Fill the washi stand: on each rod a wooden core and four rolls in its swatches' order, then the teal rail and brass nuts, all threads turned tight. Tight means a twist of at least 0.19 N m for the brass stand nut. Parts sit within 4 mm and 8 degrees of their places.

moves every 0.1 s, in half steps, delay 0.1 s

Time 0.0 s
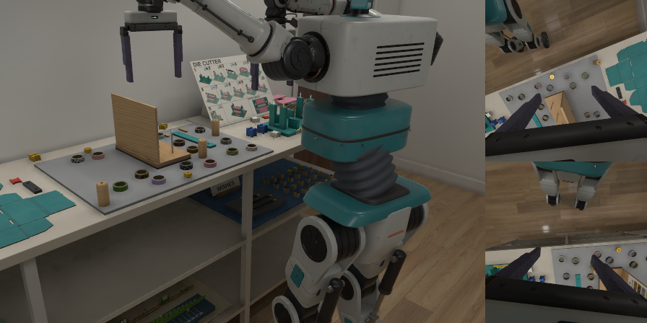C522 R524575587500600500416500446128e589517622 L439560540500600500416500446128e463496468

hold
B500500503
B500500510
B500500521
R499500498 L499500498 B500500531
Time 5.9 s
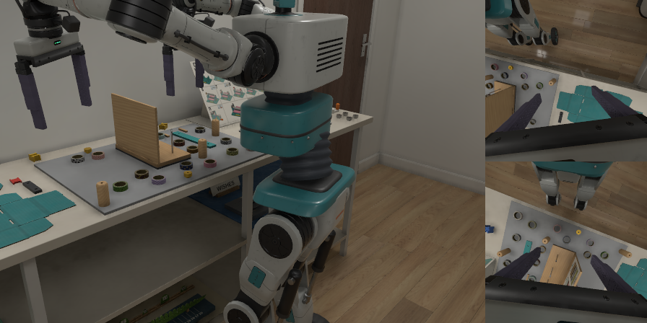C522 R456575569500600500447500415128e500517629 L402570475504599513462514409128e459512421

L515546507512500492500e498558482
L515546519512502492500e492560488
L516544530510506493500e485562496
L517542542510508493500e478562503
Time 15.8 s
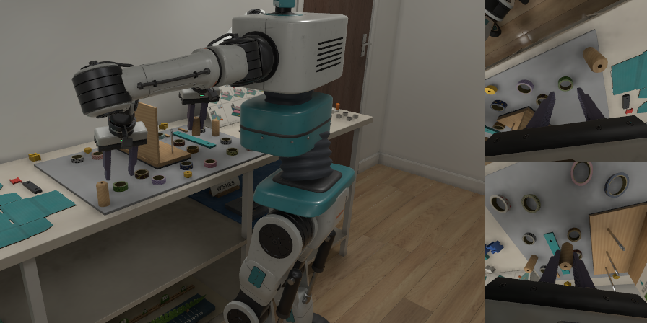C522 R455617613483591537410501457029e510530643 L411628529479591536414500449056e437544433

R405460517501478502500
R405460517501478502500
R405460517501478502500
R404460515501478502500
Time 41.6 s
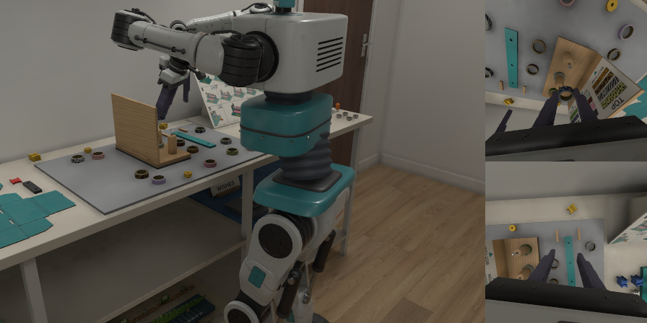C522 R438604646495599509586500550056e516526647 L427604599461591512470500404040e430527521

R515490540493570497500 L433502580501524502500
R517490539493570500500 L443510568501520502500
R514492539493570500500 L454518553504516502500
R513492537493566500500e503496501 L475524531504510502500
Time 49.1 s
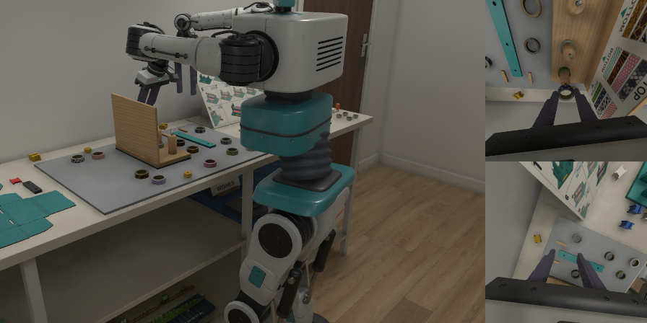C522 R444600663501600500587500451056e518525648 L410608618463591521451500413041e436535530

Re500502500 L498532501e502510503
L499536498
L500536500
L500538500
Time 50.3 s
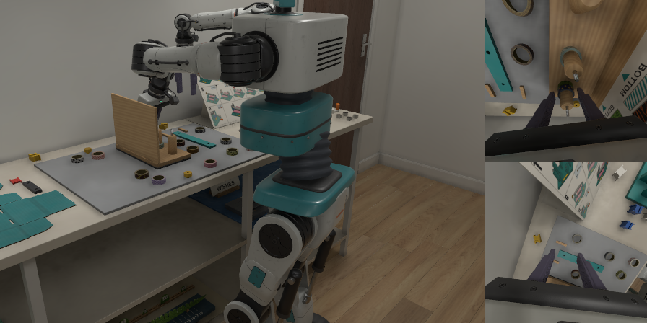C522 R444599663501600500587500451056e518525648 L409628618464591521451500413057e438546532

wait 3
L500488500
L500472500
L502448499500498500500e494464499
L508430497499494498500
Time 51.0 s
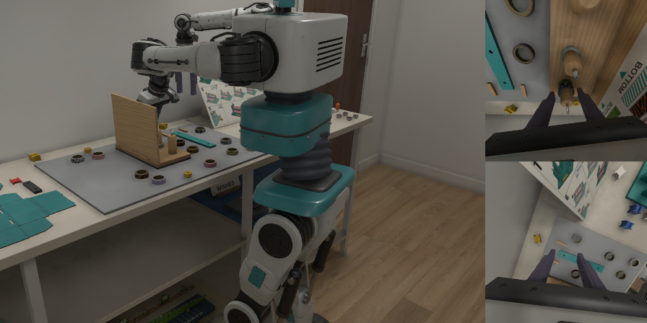C522 R444600663501600500587500451056e518526648 L409625618464591521451500413057e437545532

L523420491497488495500
L540424487495482489500
L551448482494476487500
L559478479493472486500
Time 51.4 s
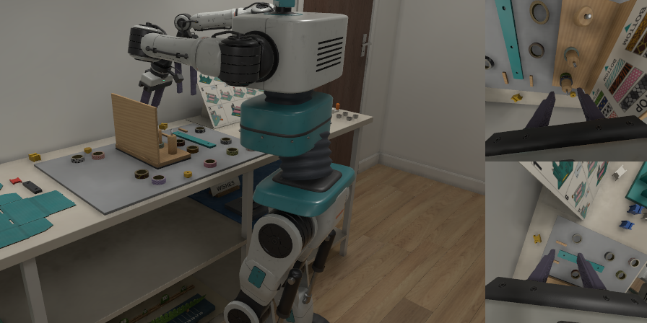C522 R444600663501600500587500451056e518525648 L414608617466593516459501409057e437535532

L561498480493470483500e515490514
L561508483496468483500
L562510481496468483500
L564512480496470483500
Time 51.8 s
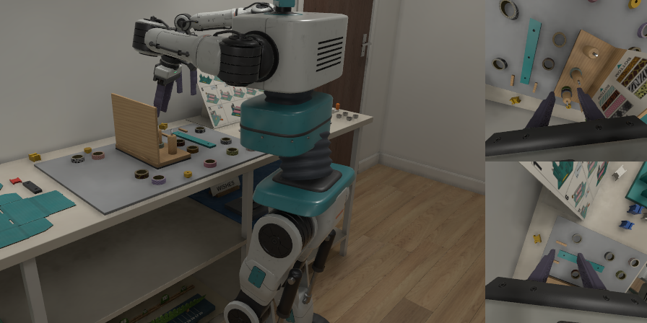C522 R444600663501600500587500451056e518525648 L428606613475597506481501402057e439533535

L562512481498472482500
L562512481500470483500
L561514483500470483500
L562522484500470483500
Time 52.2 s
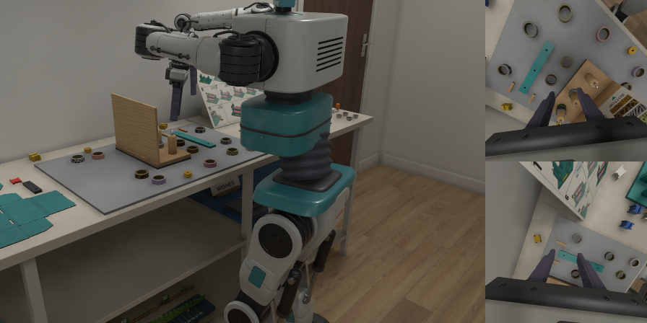C522 R444600663501600500587500451056e518525648 L442609609487599500504500400057e440535535

L559540486501472484500e494520495
L550558488503476486500
L529568492502486492500
L509568499
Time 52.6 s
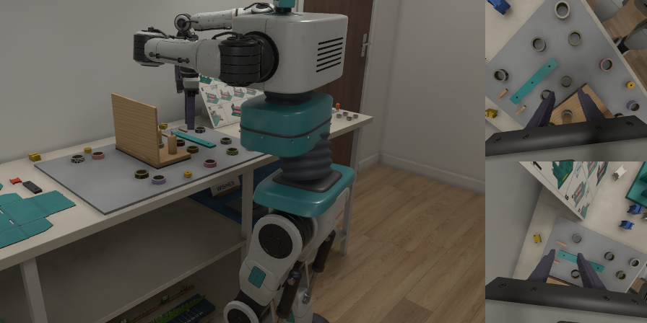C522 R445600663501600500587500451056e518526648 L455617606499600500525500403057e438540534

L503550501
L500528500
L499512498
hold
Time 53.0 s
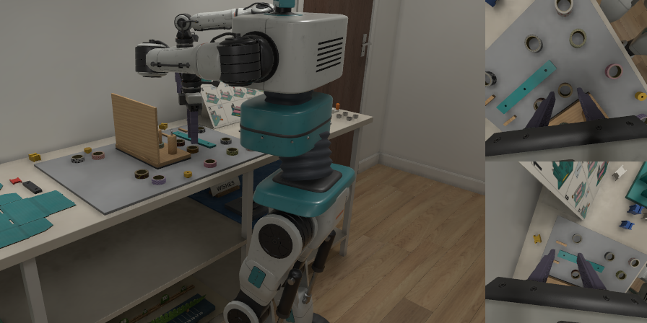C522 R444600663501600500587500451056e518526648 L456628606500600500527500404057e439547534

L498500501
hold
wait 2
L500508500
L499518503
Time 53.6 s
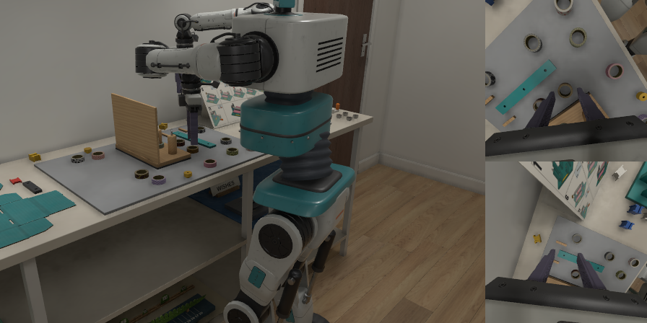C522 R444600663501600500587500451056e518526648 L456629606500600500527500404057e439548534

L498530504
L497538502
L498532501
L498522501502500499500
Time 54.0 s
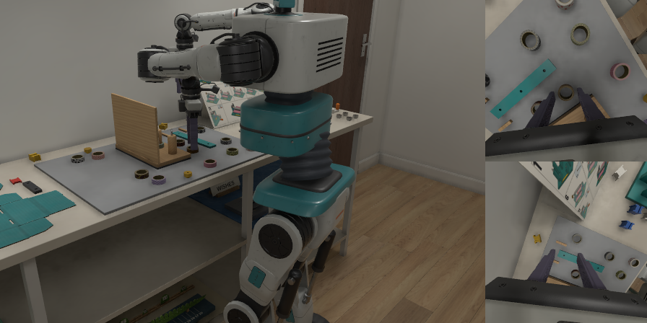C522 R444600663501600500587500451056e518526648 L455635606500600500527500404057e440551535

hold
L500502500
hold
L500500500500500500481
L500502500
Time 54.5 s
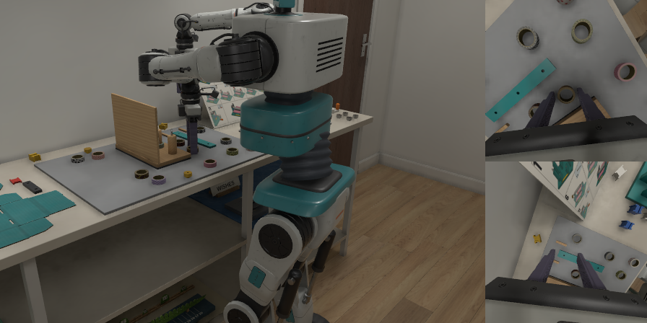C522 R444600663501600500587500451056e518526648 L455638606500600501527500404057e441553534

hold
hold
hold
hold
L500500500500500500495
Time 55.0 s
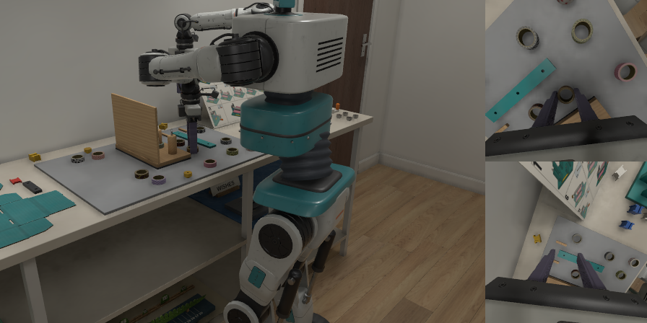C522 R444600663501600500587500451056e518526648 L455638606500600501527500404041e441553534

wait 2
L500488500
R500498500 L500474500e496480501
R499492496498498501500 L499454498500498500500e491466497
R497488485497496502500 L497434495500496500500
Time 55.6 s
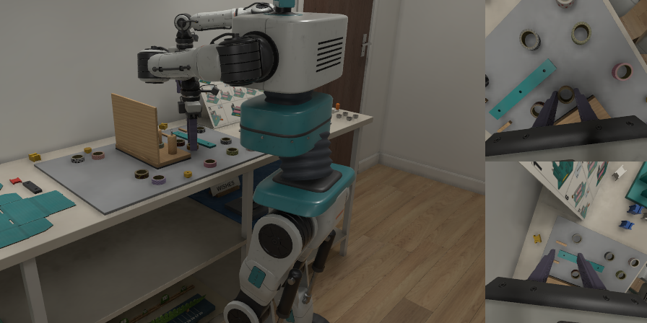C522 R444599663500600500587500451056e518526648 L455634606500600501527501404041e440551534

R496502462493494505500 L490418490500492500500
R494522438487490506500 L483414482497486499500
R492540425484486509500 L476424473497478499500
R491550419484484509500 L470438467499470498500
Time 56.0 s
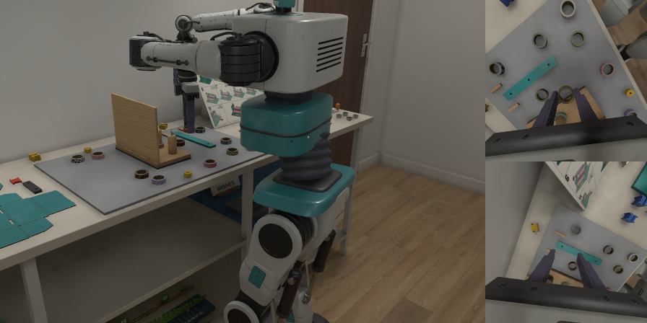C522 R444601653497600493590500457056e520526650 L453616603500600500535500406041e436542531

R492556418483486507500 L467458462500468500500e472468459
R491558419483486507500e497532502 L466474460500468500500e475478464
R492560421483486507500 L465482463499466498500e477488463
R494558424485486506500 L468486464499468498500
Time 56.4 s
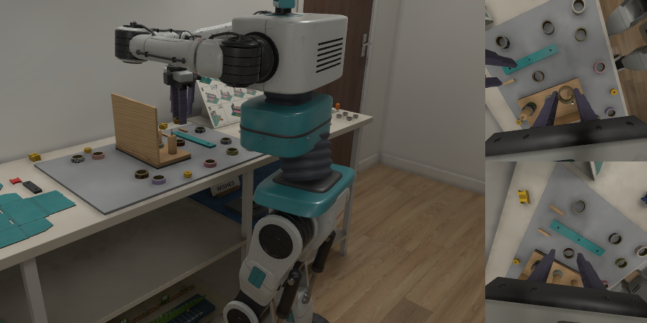C522 R442614635493598480595500468056e520533651 L446607595500600501557501418041e430535522

R495556440486488505500 L473500468498474501500
R495550457489492502500 L480510478498480501500
R498538479494496502500 L489516488
R500522493 L496516498500498500500
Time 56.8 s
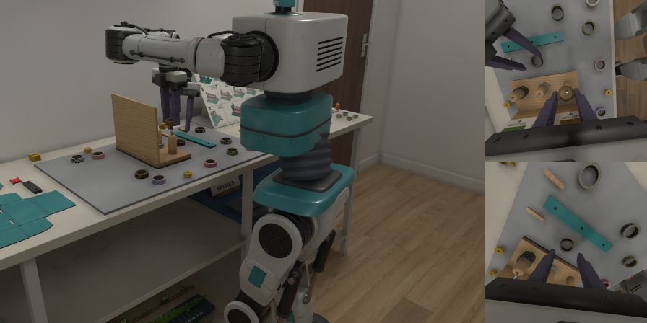C522 R441626623493595470597499475056e518540650 L440608589500600500571500430041e427535515

R500510500 L500512500
hold
R501502502
hold
hold
